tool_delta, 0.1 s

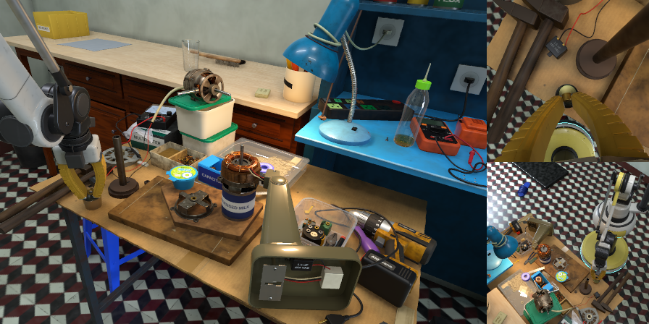R -353 491 660, -4 98 17, 97 0 23, 13. Camera 533, 3 49 87, 100 -6 0

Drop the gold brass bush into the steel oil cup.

R500500499500500500512
